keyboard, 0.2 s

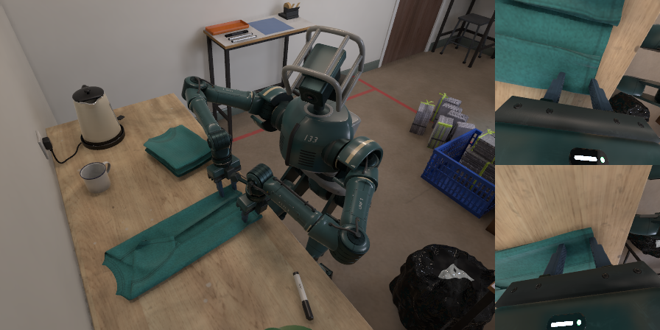R -71 869 823, 11 99 -13, 79 -1 62, 45. L 12 869 710, -11 98 14, 78 0 62, 46. Base. Camera 1767, 0 67 74, 100 0 0

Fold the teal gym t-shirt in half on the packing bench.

R> d1 r1 w2 x10 L> d2 w2 x10
